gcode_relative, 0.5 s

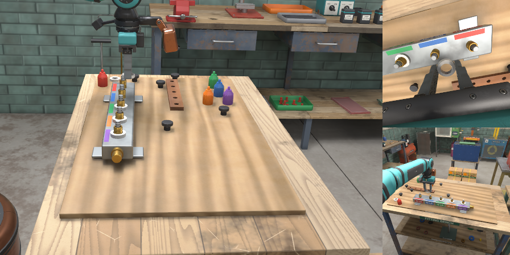R 675 0 125, 0 1 -100, -7 100 1, 34. Camera 788 -1309 525, 5 92 -40, 100 -4 5

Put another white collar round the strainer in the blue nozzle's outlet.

G91 G1 X-8.6 Y-14.2 Z-13.9 A0.0 B0.0 C0.0 S28.1
